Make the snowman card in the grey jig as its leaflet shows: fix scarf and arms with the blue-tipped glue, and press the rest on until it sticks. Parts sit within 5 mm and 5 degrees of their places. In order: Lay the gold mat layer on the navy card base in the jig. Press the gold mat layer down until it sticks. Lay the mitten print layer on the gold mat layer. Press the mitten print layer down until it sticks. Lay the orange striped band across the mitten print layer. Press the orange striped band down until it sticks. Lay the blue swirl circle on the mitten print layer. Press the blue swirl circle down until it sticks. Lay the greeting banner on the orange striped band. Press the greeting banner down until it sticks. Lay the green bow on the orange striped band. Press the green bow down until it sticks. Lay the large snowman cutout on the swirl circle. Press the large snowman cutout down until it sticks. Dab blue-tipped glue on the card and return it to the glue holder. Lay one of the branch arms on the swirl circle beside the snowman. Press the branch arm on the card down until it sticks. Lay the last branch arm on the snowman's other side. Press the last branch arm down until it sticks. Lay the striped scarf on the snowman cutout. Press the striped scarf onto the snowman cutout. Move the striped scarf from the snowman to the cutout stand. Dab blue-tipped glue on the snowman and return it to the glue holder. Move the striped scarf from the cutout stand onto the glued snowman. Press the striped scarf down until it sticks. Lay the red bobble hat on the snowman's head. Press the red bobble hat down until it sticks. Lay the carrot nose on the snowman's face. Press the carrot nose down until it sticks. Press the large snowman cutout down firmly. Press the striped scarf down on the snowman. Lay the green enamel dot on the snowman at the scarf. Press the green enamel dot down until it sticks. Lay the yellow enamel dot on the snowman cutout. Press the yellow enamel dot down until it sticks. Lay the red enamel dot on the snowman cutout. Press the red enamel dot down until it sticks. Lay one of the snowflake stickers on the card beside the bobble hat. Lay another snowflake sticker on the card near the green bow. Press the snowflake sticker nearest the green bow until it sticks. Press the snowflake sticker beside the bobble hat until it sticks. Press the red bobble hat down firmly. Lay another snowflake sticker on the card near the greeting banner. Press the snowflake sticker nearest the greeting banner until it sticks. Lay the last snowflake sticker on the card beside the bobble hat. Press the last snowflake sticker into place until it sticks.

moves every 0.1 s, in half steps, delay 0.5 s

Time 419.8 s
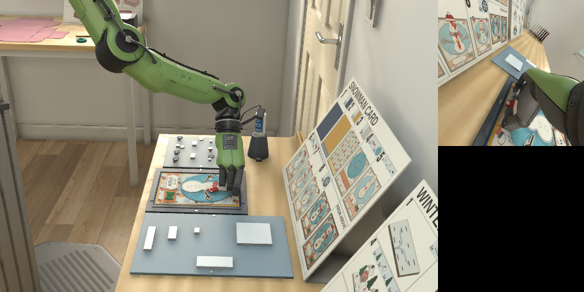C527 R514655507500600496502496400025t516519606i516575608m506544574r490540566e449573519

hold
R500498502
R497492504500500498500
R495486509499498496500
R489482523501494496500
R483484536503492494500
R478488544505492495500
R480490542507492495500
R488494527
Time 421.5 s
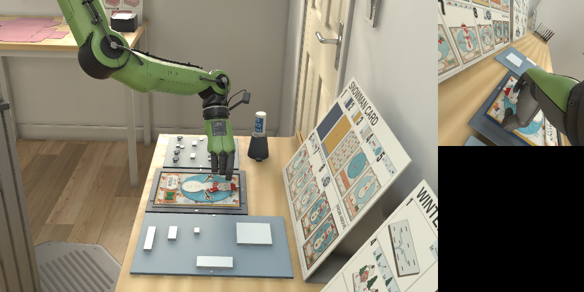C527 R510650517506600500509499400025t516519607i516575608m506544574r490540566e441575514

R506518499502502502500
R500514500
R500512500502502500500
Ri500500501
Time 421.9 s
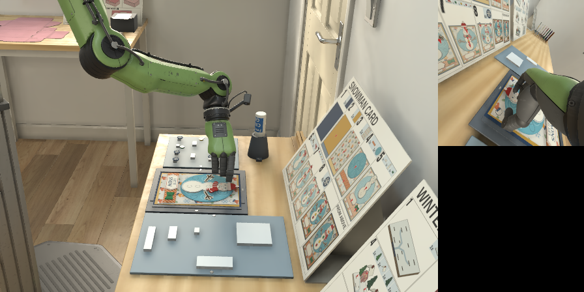C527 R510652516506600501508500400025t516519607i516575608m506544574r490540566e442575515

R500510502
hold
Ri500501503
Ri499501503
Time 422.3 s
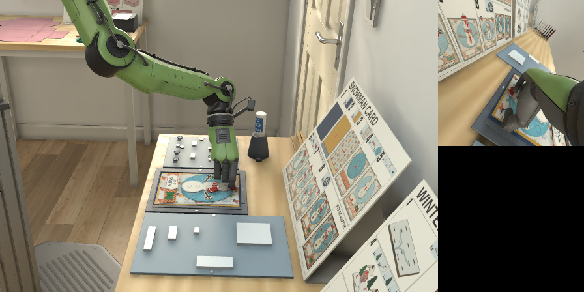C527 R512655516505600501507501400025t516519607i516575607m506544574r490540566e444575518

hold
Ri499502503
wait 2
R498488512500500498500t500497500i499505503
R496468528501502494500i499506503
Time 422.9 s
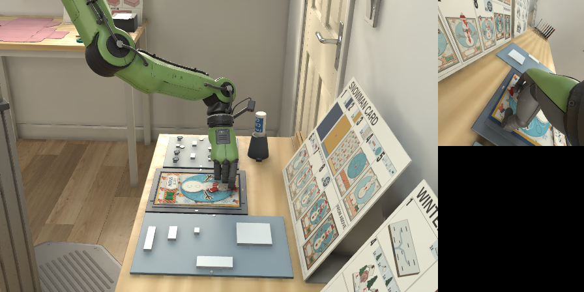C527 R512655516505600501506501400025t516519607i517574606m506544574r490540566e444575518

R492466558505512493500
R488476587511524495500i500500499
R486486605512530500500i501498498
R488490605512530502500
R488500603512530504500i500499499
R489508599511528506500
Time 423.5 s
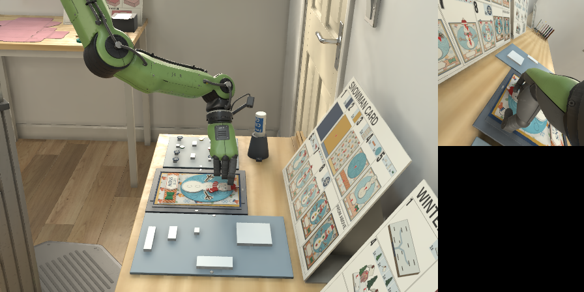C527 R512652518507600501505501400029t516517607i516578609m506544574r490540566e443576517

R490510588509522505500
R493508572507516505500
R494504542504510503500
hold
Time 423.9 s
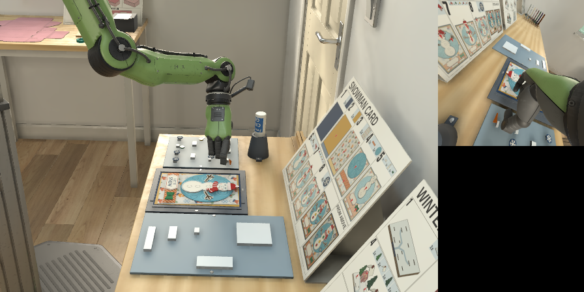C527 R509648537509599508487509401029t516516607i516578608m506544574r490540566e444578527

hold
hold
R500500502
B501500499
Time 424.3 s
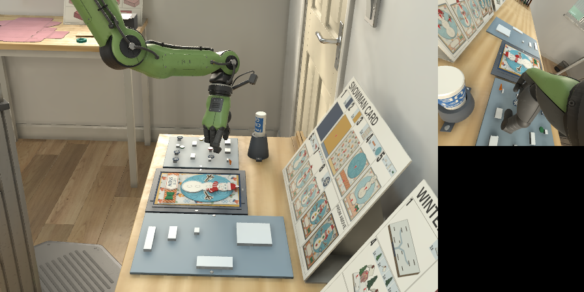C527 R507650555508599513470515406029t516516607i516578607m506544574r490540566e447579541

B507500489
B516500473
R502502498 B524499462
B525499463
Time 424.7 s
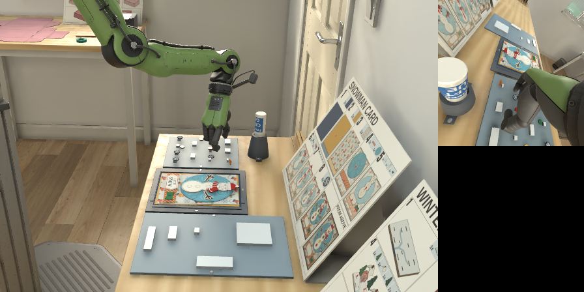C527 R507650557508599514468515406029t516516607i516578607m506544574r490540566e447579543

B518500476
hold
R494496500500500500500
hold
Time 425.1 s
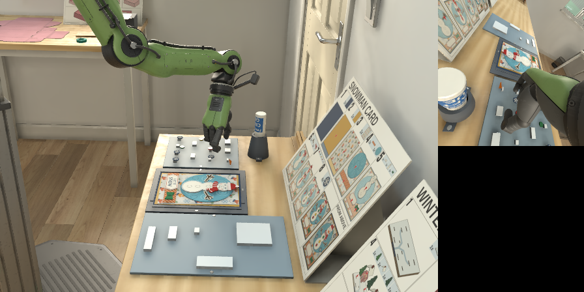C527 R508649553508599513465516408029t516516607i516578607m506544574r490540566e449579542

hold
hold
hold
hold
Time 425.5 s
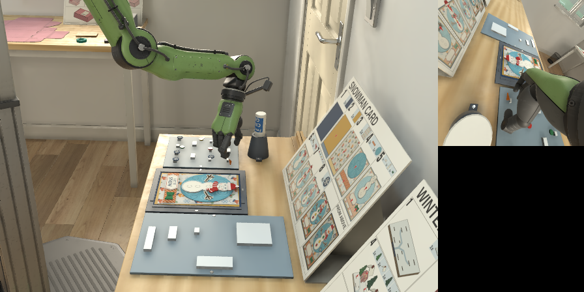C527 R514650548509599513458515410029t516516607i516578607m506544574r490540566e453579540

hold
hold
hold
hold
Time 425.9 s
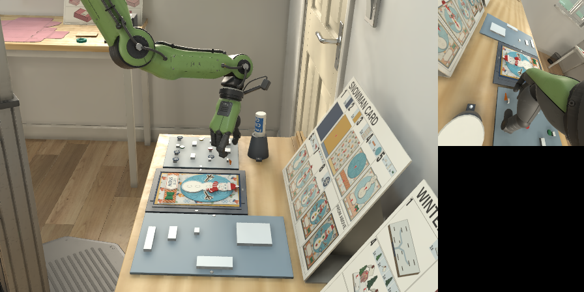C527 R513650548509599513458515410029t516516607i516578607m506544574r490540566e452579540

hold
hold
R504512496
R510526494502500502500
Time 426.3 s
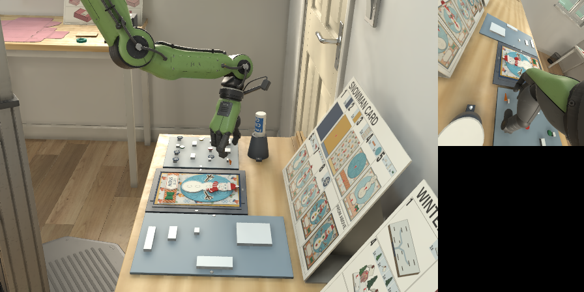C527 R512650547509599513458515411029t516516607i516578607m506544574r490540566e452579540

R510530494
R504524498
R500516500
R500512500500502502500
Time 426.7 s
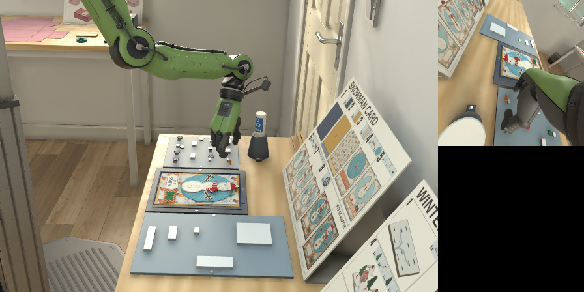C527 R512650547509599513458515411029t516516607i516578607m506544574r490540566e452579540

hold
R500502500500500500500
hold
hold
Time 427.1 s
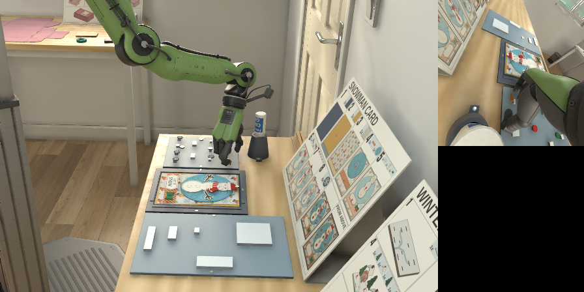C527 R514655546508599514458516411029t516516607i516578607m506544574r490540566e455578542

R502500506500502500500
R506500510500506500500
R510500514500506500500i500500501
R510500512500506502500
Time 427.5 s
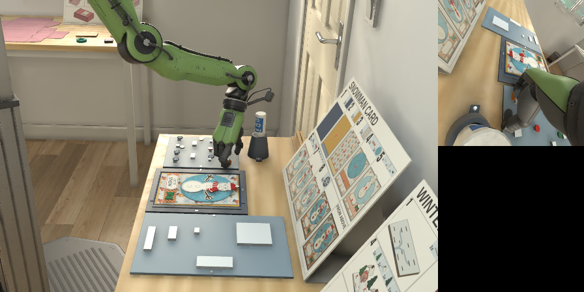C527 R514657546507599514457515411029t516516607i516577607m506544574r490540566e456577543

R508500514500506502500
R508502514500508500500
R508502514500508500500
R508502514500506502500
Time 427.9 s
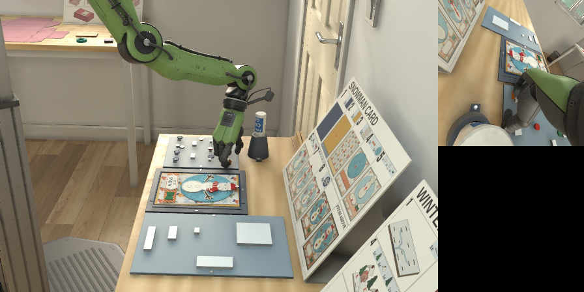C527 R514657547507599514456516412029t516516607i516577607m506544574r490540566e457577544

R508502514502506502500
R508502514502506502500
R508502516502506500500
R508502516502506500500
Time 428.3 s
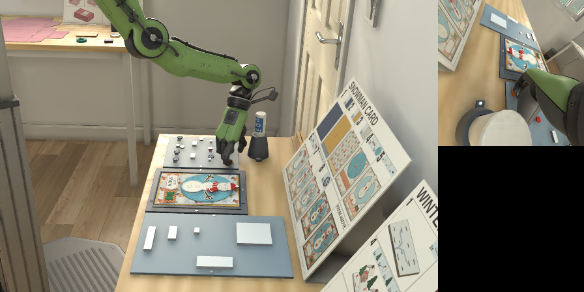C527 R516656550507599514451516414029t516516607i516577608m506544574r490540566e460575547

R504500512i499500500
R502498508
R498496504500500500500
R496492502500496500500
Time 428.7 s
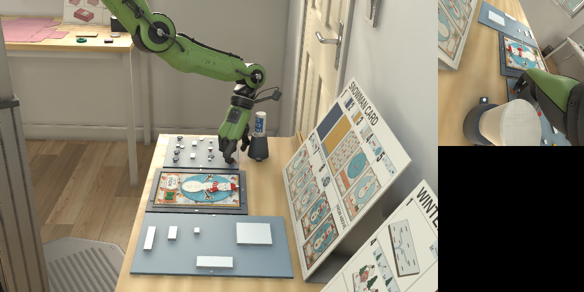C527 R518656552507599514447515417029t516516607i516577608m506544574r490540566e464572551

R496484500500492500500
R498476502500490500500
R496474508502488502500
R492476510502486502500
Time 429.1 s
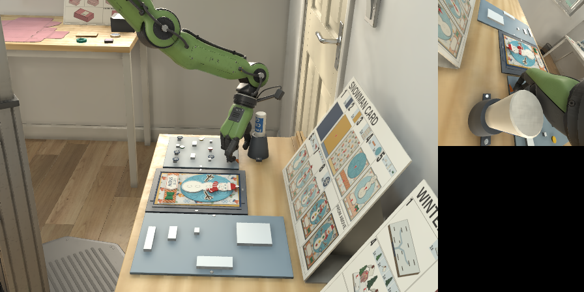C527 R519656554507599514445516418029t516516607i516578608m506544574r490540566e466570553

R494484508502490502500
hold
hold
hold
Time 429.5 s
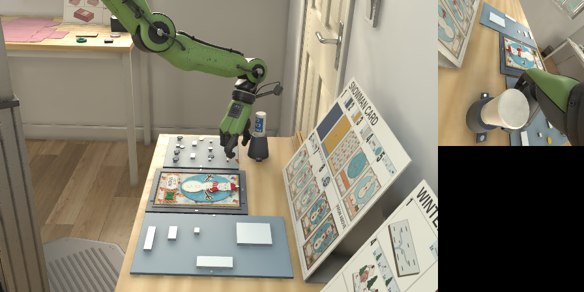C527 R518653554506599515449516415029t516516607i516578608m506544574r490540566e463573551

hold
hold
hold
hold
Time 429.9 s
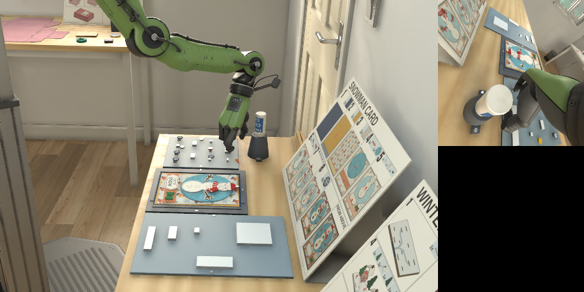C527 R517650556504599516455516412029t516516607i516578608m506544574r490540566e460575549

R496500498500494504500
R492498494502488510500
R490498490502484512500
R490498490502484514500
R490498490502484514500
R490496492502484516500
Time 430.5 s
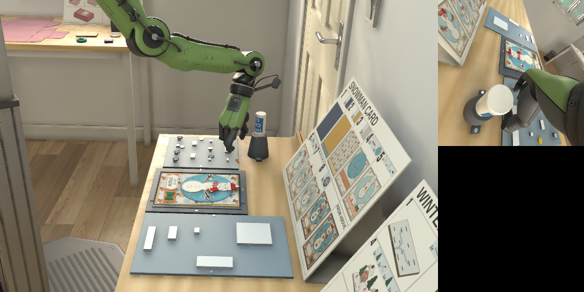C527 R517650556504599516454516412029t516516607i516578608m506544574r490540566e460575549

R490496492504484516500
R490496492504484514500
R490498490504484512500
R492498490502486512500
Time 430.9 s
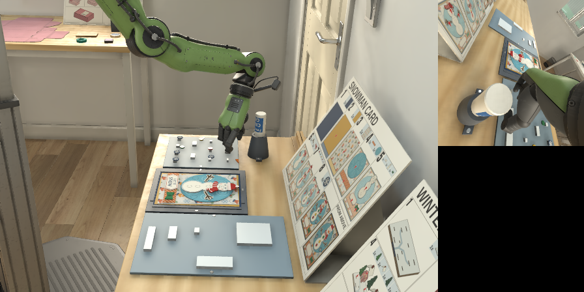C527 R515649554494598517462514408029t516516607i516578608m506544574r490540566e461575548

R494498494502492508500
hold
hold
hold
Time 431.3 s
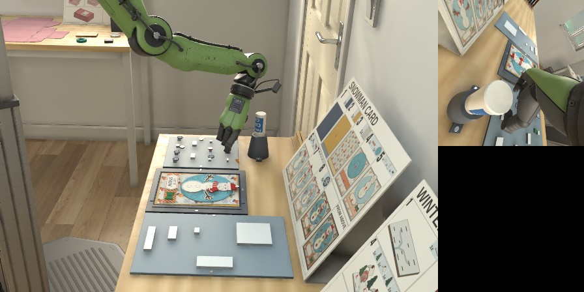C527 R513649553482597518472512405029t516516607i516578608m506544574r490540566e462574548

hold
hold
hold
R500500500502494496500
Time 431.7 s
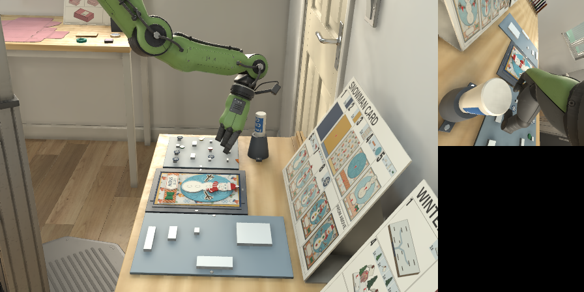C527 R511648551475595518477512403029t516516607i516578608m506544574r490540566e462574547

R500500500504486492500
R498500498506482488500
R498498498506480488500
R498500500506480488500
R500500502508480488500
R500500502506480488500
R500500500506478490500
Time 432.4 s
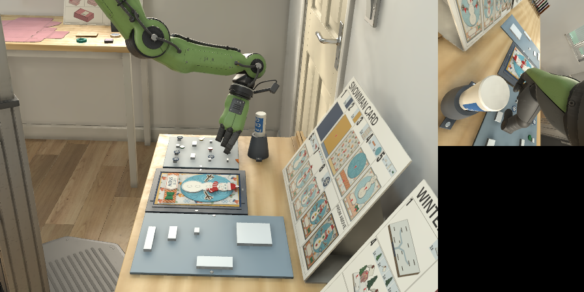C527 R511648551477596518482514403029t516516607i516578608m506544574r490540566e460575546

R500500498506478490500
R500500500506478488500
R500500500506480488500
R498500500504480490500
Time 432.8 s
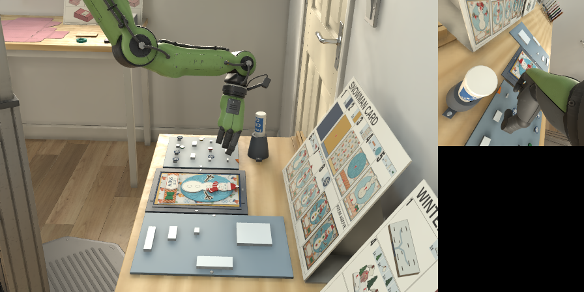C527 R511648551482596520497520402029t516516607i516578608m506544574r490540566e453579540

R500500500504480490500
R500500500504482492500
R500500500502488494500
hold
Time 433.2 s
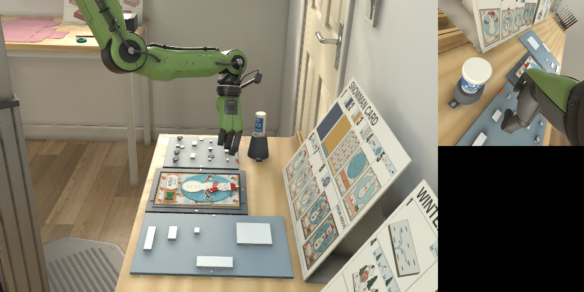C527 R511648551486597522514524404029t516516607i516578608m506544574r490540566e447581535

R500500502500500500500
hold
hold
hold
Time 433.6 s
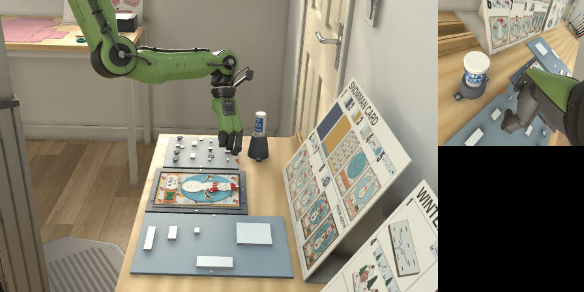C527 R512648551490597524529525408029t516516607i516578608m506544574r490540566e443582531

hold
hold
R494498472494508498500t501508500i501492500
R491494442488518498500t501512500i501488500
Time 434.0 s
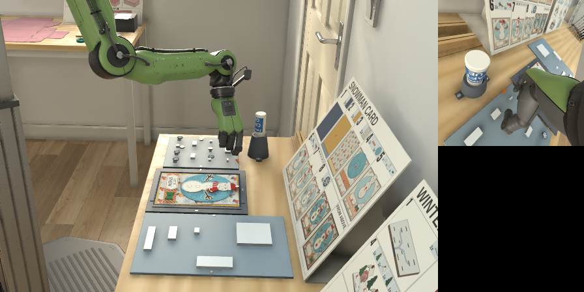C527 R512648551490597524531526408029t516516607i516578608m506544574r490540566e442582530

R487492416484526496500i501489500
R486494404480528494500t500502499i501497499m500500499r500500499
R484498396478530494500t499495500i500498500m499500500r500500501
R484504396478532496500t500500499m499500500r500500501
R484510396478532496500t500503499i501493498m500500499r500500499
R486516398480530498500t500502500i500499500m501500500r500500499
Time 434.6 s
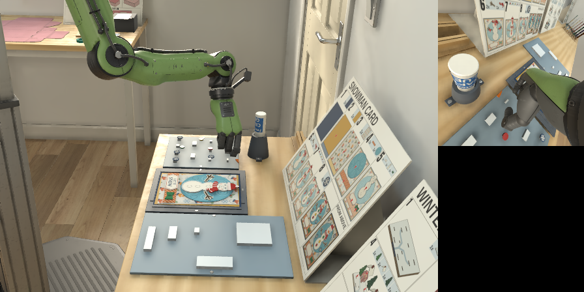C527 R511648545492598520526522406019t517523607i517571608m506544574r490540566e442581527

R488516410482528498500t500502499i500497499
R489512430486522498500t501502500i500503501m500500501r500500501
R495504460492512498500
R496500484i500502501
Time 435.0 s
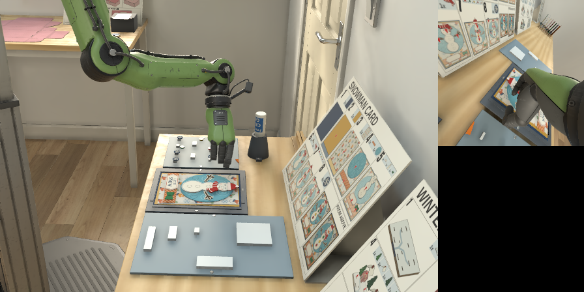C527 R508648524499600508505508400016t517524607i517566608m506544574r490540567e441578518

hold
hold
hold
hold
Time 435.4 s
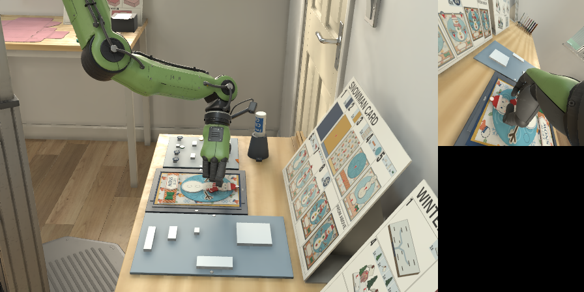C527 R506651506501600495486496401010t517528606i518563607m507543574r490540566e443576514

B499500504
B497500516
B494500534
R500498502 B491500551
R502498504 B488499564
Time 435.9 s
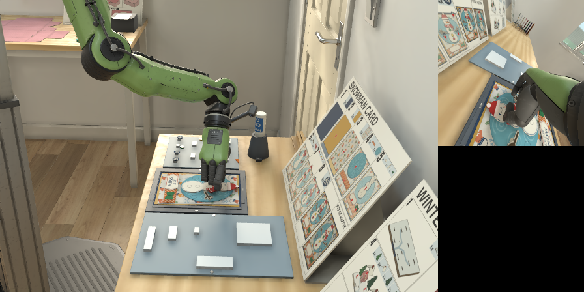C527 R505651504502600494484494401010t518529606i518565608m506543574r490540566e443576513

B486499572
B486499575
B487499571
B489499563
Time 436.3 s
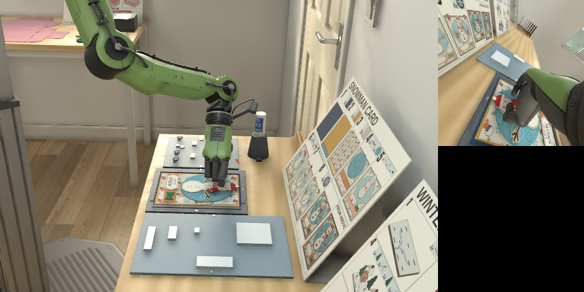C527 R508651510502600494490494401010t518529606i518565608m506543574r490540566e444576515

B491499549
B494500532
R499500497 B497500514
hold
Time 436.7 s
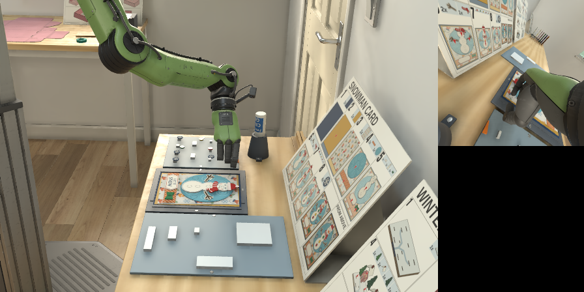C527 R514651534503600495509494401010t518529606i518565608m506543574r490540566e450576526

hold
hold
hold
hold
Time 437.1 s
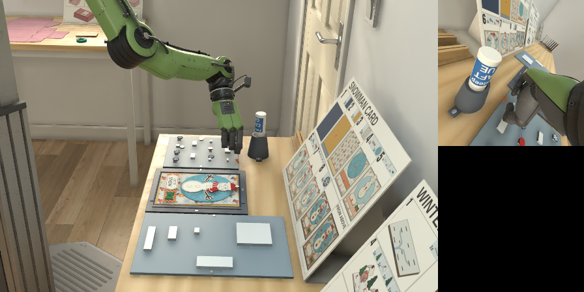C527 R515651550504600495521494402010t518529606i518565608m506543574r490540566e453576535

hold
hold
hold
hold
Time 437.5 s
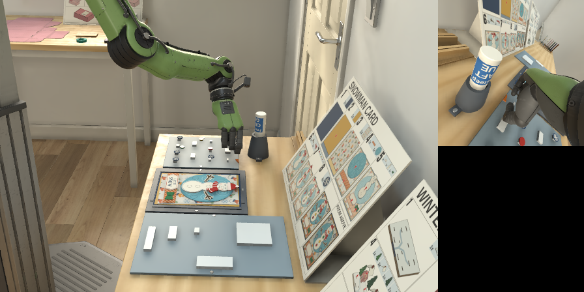C527 R515651549504600495521494403010t518529606i518565608m506543574r490540566e453576535

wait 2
R506512490
R512522481
R512528481499502502500
R509526489500502504500
R504520495
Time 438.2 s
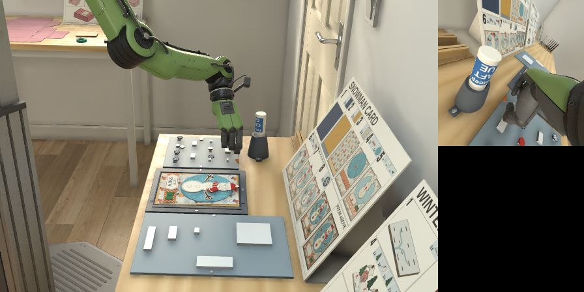C527 R515651549504600495521494402010t518529606i518565608m506543574r490540566e453576535

R501512498501502503500
R500506500
hold
Rt500499501
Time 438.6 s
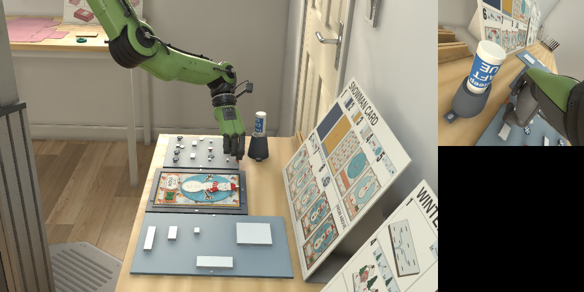C527 R517655546503600495521494402010t518529606i518565608m506543574r490540566e454575536

hold
Rt500503501i500496500
Rt500504501i500495500
Ri500495500
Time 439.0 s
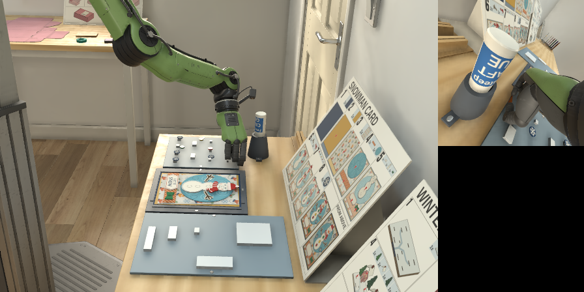C527 R517658546501600495520495402010t518529606i518565608m506543574r490540566e455576540

Rt500501500i500499499
Rt500500499i501497498m500500499r500500499
R499500497t500502498i501495497m500500497r500500497
hold
Rt500504499m500500497r500500497
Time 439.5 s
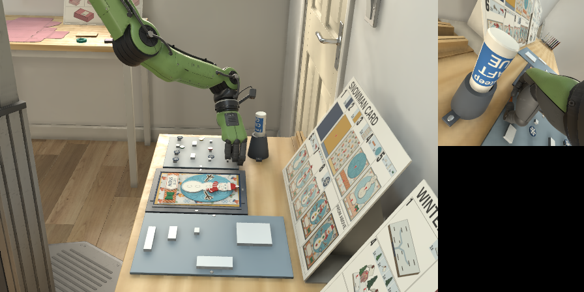C527 R517658546501600495520495402006t518531606i518562608m506543574r490540566e455576540

Ri501495498m500500497r500500497
Rm500500497
Rm500500497r500500497
hold
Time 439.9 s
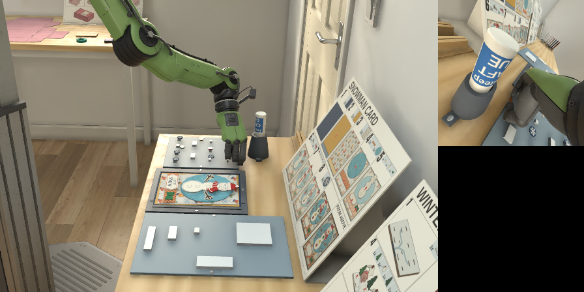C527 R517658546501600495520495402006t518531606i518562607m506543572r490540564e455576540

R500494500501498498500i500496499m500500497r500501497
R500488500499498497500t500503498i500497499m500500497
R501482498500498496500m500501498r500501499
R500480500500498496500m500501500r500501500
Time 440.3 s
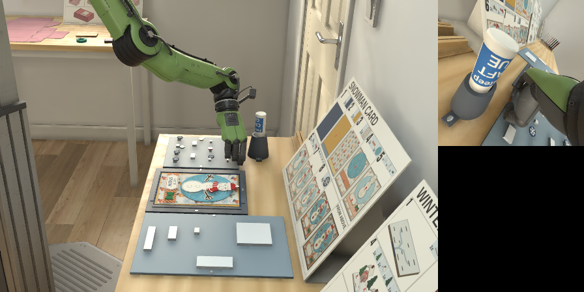C527 R517658546501600495520495402006t518531606i518561608m506544569r490540561e455576539

R498476499500496496500t501502499
R500474500498496495500m500500502r500500501
R500482500
Rr500500501
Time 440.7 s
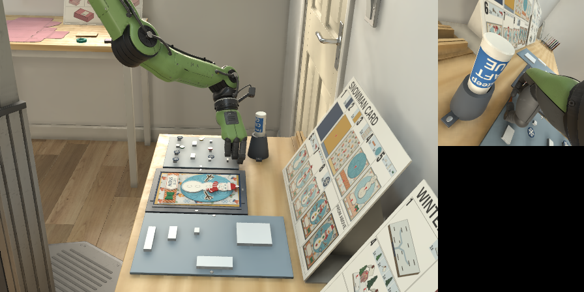C527 R517656546502600495520495402006t517531606i518562608m506544565r490541558e455576538

Rr500500501
hold
R499500502500498500500m500500501
R503504503501494503500r500500501
